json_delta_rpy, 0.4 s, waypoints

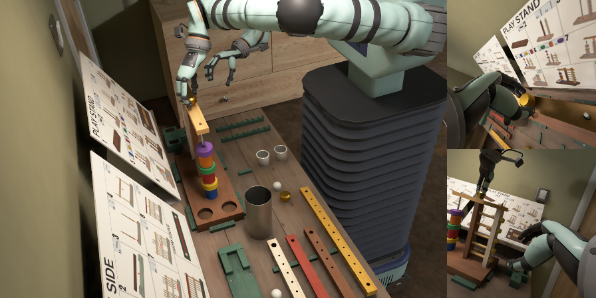R 418 -165 210, 46 54 -71, 86 -8 50, 46, tips 12 10 105, 18 69 105, 4 68 105. L 549 38 306, 0 0 -100, -66 -75 1, 31, tips 13 -18 104, 17 -61 105, 3 -61 105. Base. Camera 691 941 882, -18 -75 -64, -95 30 -9

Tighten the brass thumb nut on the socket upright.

{"right": {"position": {"x": 0.1, "y": 0.4, "z": 0.1}, "rotation": {"roll": -0.1, "pitch": 0.0, "yaw": 0.1}, "thumb": {"thumb_x": 0.1, "thumb_y": -0.6, "thumb_z": 0.0}, "index": {"index_x": -0.3, "index_y": -0.5, "index_z": 0.0}}, "left": {"position": {"x": -0.1, "y": -0.5, "z": 1.2}, "rotation": {"roll": 0.4, "pitch": 0.2, "yaw": 8.9}, "grip": 0.39, "thumb": {"thumb_x": 0.2, "thumb_y": -0.4, "thumb_z": 0.0}, "index": {"index_x": 0.0, "index_y": -0.8, "index_z": 0.0}, "middle": {"middle_x": 0.0, "middle_y": 0.7, "middle_z": -0.1}}, "base": {"forward": 0.1, "left": -0.1, "turn_left": 0.0}}
